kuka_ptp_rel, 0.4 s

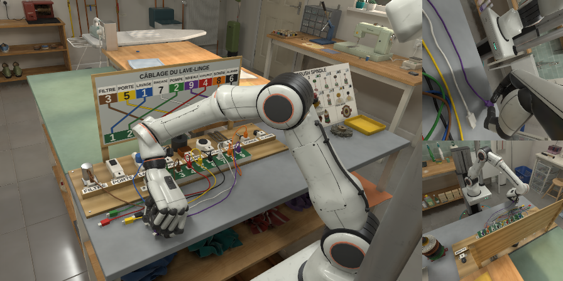R joints -28 30 94 -10 106 136, 431 319 20, -7 43 -90, -93 -36 -10, 2, tips 24 46 155, 26 77 157, 9 62 92, -14 58 82, -30 59 74. Torso joints 401. Base. Camera -167 578 727, 70 -50 -51, -55 -83 6

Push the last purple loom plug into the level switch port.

PTP_REL {A1 -4.22, A2 2.40, A3 -3.85, A4 -18.74, A5 11.73, A6 -22.57}
GRIP(0.0)
SET_middle({middle_x 0.0, middle_y 1.8, middle_z -1.6})
SET_ring({ring_x 0.4, ring_y 1.9, ring_z -1.6})
